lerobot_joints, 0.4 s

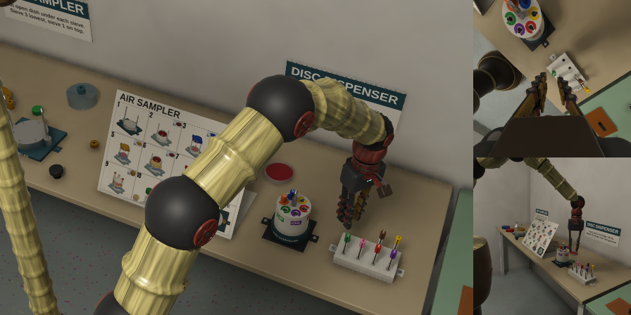R joints 0 30 25 76 0 48 -74, 696 4 958, 0 0 -100, 96 -27 0, 25. Torso joints 263. Base. Camera -259 -481 2105, 53 49 -69, 71 -70 5
{"j1.pos": -0.2, "j2.pos": 30.3, "j3.pos": 25.1, "j4.pos": 75.9, "j5.pos": 0.3, "j6.pos": 48.3, "j7.pos": -74.3, "grip.pos": 19, "t1.pos": 263.3, "forward.pos": 0.0, "left.pos": 0.0, "turn_left.pos": 0.0}

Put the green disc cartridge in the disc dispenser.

{"j1.pos": 0.5, "j2.pos": 32.9, "j3.pos": 26.3, "j4.pos": 75.1, "j5.pos": -0.4, "j6.pos": 45.1, "j7.pos": -80.1, "grip.pos": 19, "t1.pos": 263.3, "forward.pos": 0.0, "left.pos": 0.0, "turn_left.pos": 0.0}
